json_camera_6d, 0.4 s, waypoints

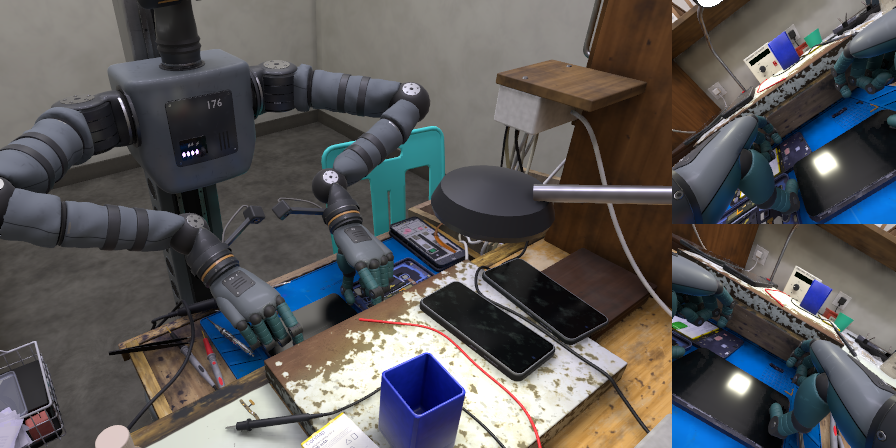R -73 178 740, 40 84 35, 58 6 -81, 38, tips 15 11 114, 15 83 114, 6 44 75, -10 41 66, -22 39 59. L 42 137 806, 10 98 16, -46 -10 88, 38, tips 15 -11 113, 15 -83 114, 6 -44 75, -10 -40 66, -22 -39 59. Camera 579, 0 -84 -54
{"right": {"position": [-0.073, 0.178, 0.740], "rotation": [0.709, -0.531, 0.464, 0.580, 0.064, -0.812], "gripper": 0.038, "thumb": [0.015, 0.011, 0.114], "index": [0.015, 0.083, 0.114], "middle": [0.006, 0.044, 0.075], "ring": [-0.010, 0.041, 0.066], "little": [-0.022, 0.039, 0.059]}, "left": {"position": [0.042, 0.137, 0.806], "rotation": [-0.884, 0.161, -0.438, -0.456, -0.099, 0.884], "gripper": 0.038, "thumb": [0.015, -0.011, 0.113], "index": [0.015, -0.083, 0.114], "middle": [0.006, -0.044, 0.075], "ring": [-0.010, -0.040, 0.066], "little": [-0.022, -0.039, 0.059]}}

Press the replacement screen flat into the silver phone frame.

{"right": {"position": [-0.077, 0.184, 0.741], "rotation": [0.708, -0.532, 0.464, 0.578, 0.061, -0.814], "gripper": 0.038, "thumb": [0.015, 0.011, 0.114], "index": [0.015, 0.083, 0.114], "middle": [0.006, 0.044, 0.075], "ring": [-0.010, 0.041, 0.066], "little": [-0.022, 0.039, 0.059]}, "left": {"position": [0.046, 0.135, 0.808], "rotation": [-0.884, 0.161, -0.438, -0.456, -0.099, 0.884], "gripper": 0.038, "thumb": [0.015, -0.011, 0.113], "index": [0.015, -0.083, 0.115], "middle": [0.006, -0.044, 0.075], "ring": [-0.010, -0.040, 0.065], "little": [-0.021, -0.039, 0.059]}}
